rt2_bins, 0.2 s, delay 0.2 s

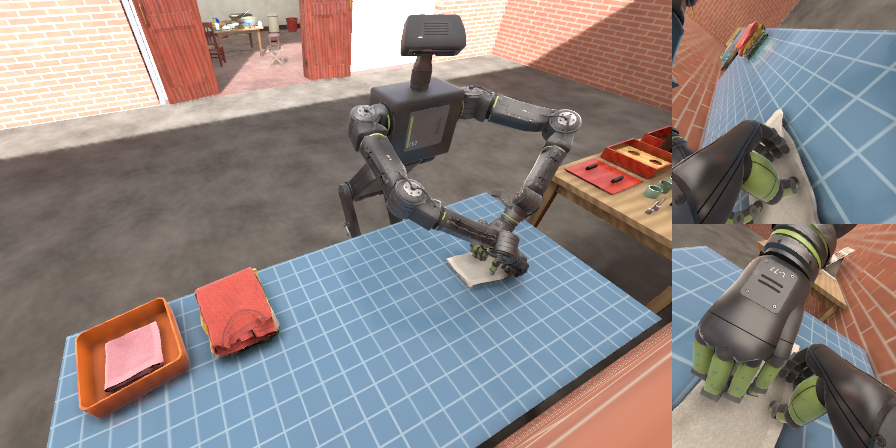R 518 64 805, -10 1 -99, 6 100 0, 36, tips 15 21 124, 21 72 126, 4 72 125, -12 73 122, -28 75 109. L 433 69 806, 10 0 -100, 7 100 1, 36, tips 15 -21 124, 21 -72 125, 4 -72 125, -13 -73 122, -27 -75 110. Base. Camera 878 -704 1607, -67 31 -68, 42 91 0

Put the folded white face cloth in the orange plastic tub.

0 128 128 125 128 128 128 159 128 128 128 128 128 128 128 128 128 128 128 128 128 128 128 128 128 124 127 128 129 160 128 128 128 128 128 128 128 128 128 128 128 128 128 128 128 128 128 128
